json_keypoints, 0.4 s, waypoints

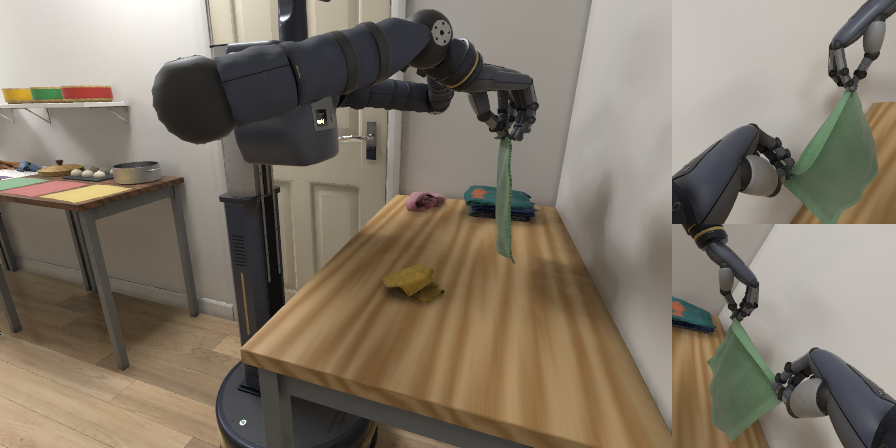R 532 -181 1107, 30 28 -91, 66 63 41, 0, tips 18 51 120, 27 54 125, 3 57 125, -13 50 122, -28 53 109. L 529 31 1108, 37 -18 -91, -81 41 -41, 0, tips 15 -46 122, 24 -56 125, 4 -56 125, -12 -51 121, -28 -53 109. Base. Camera 513 -878 1172, -36 87 -32, 93 38 -2
{"right": {"points": [496.3, -214.4, 1217.1, 525.3, -187.5, 1103.4, 538.5, -174.8, 1111.5], "thumb": [18.5, 50.8, 120.3], "index": [26.8, 53.6, 125.2], "middle": [3.5, 57.3, 125.4], "ring": [-12.9, 50.2, 121.8], "little": [-27.9, 52.6, 109.3]}, "left": {"points": [485.3, 52.4, 1217.9, 521.0, 35.0, 1104.2, 537.3, 26.7, 1112.3], "thumb": [14.9, -46.0, 121.7], "index": [23.5, -55.8, 125.2], "middle": [3.9, -56.3, 125.3], "ring": [-12.4, -50.6, 121.5], "little": [-27.9, -52.8, 109.3]}, "base": [0.0, 0.0, 0.000]}

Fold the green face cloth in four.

{"right": {"points": [494.7, -173.3, 1216.4, 524.9, -146.2, 1103.0, 538.3, -133.9, 1111.3], "thumb": [19.4, 70.2, 108.8], "index": [19.9, 36.9, 117.0], "middle": [5.0, 48.7, 121.2], "ring": [-12.9, 50.5, 121.8], "little": [-27.8, 53.0, 109.3]}, "left": {"points": [488.2, 94.4, 1217.4, 523.5, 76.4, 1103.7, 539.7, 67.9, 1111.8], "thumb": [19.0, -70.5, 108.2], "index": [20.1, -39.0, 117.7], "middle": [4.6, -46.3, 120.3], "ring": [-12.5, -50.5, 121.5]}, "base": [-0.1, 0.0, 0.000]}
